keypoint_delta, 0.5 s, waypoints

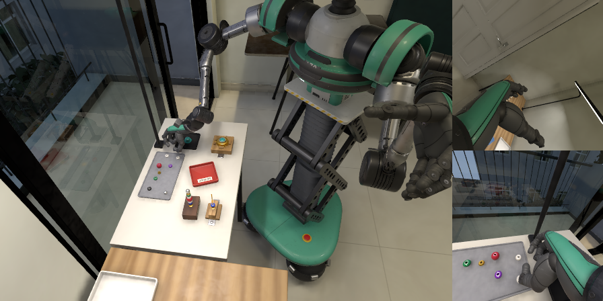R -260 876 851, -29 89 -34, -75 0 66, 12, tips 17 28 106, 18 66 108, 7 43 74, -10 40 66, -22 39 59. L 215 299 284, -93 -6 -36, -32 -31 89, 96, tips 15 12 123, 21 -106 124, 4 -106 125, -13 -107 122, -28 -104 102. Camera 912, -3 72 69, 100 4 0

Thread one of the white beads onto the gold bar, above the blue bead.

R494504509496500503503500498t500500500i500500500m500500500r500500500l500500500 L500500499
